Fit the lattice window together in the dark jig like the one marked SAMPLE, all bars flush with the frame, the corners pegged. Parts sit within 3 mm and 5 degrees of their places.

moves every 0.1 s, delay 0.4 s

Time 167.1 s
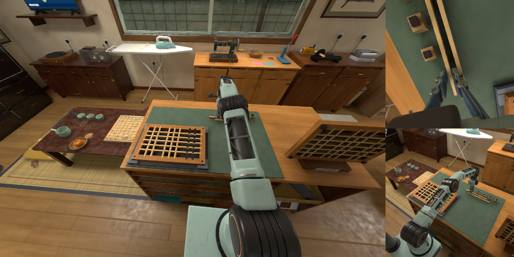C548 R551664433501600503489503401015e538575346 E505548

hold
R500500500500500500484
hold
hold
hold
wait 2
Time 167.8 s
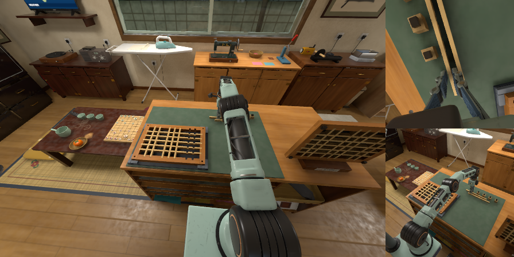C548 R551664433501600503489503401009e538575346 E505548

R500494500
R500483500
R500475500
R500475500
R497478495500497500500
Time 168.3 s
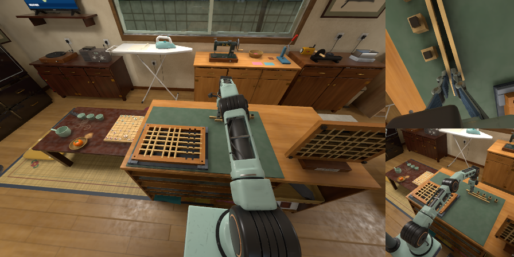C548 R551662433501600503489503401008e538574346 E505548

R490480487500492500500
R481485475500485500500
R471493463499477500500
R466498455499472500500
R464500451498471499500
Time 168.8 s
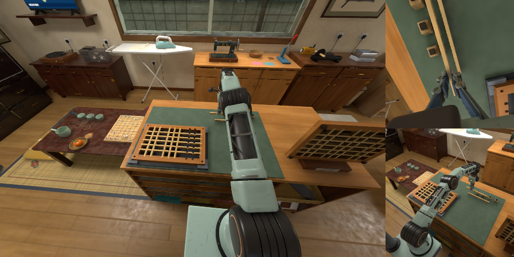C548 R548649430500600504498504400008e536562343 E505548

R464501450498471499500
R465501451498471500500
R465501451498471500500
R464500451498471500500
R464500452498471499500
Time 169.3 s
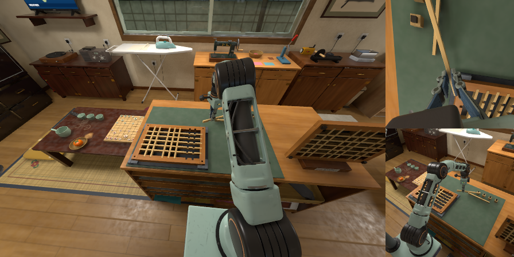C548 R531648407500600504544504410008e526535329 E505548

R465500453498471499500
R463501451499470499500
R464500452499471500500
R468502456499473500500
R474505465499477500500
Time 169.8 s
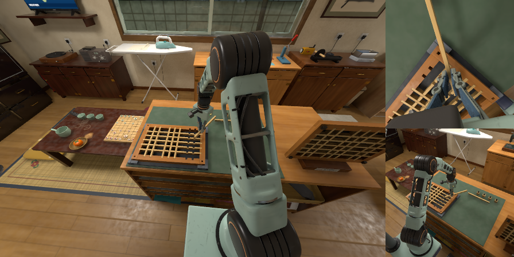C548 R511649381499600502585501448008e521521314 E505548

R482509476499484500500
R490513487499493500500
R496512494
R498506498
hold
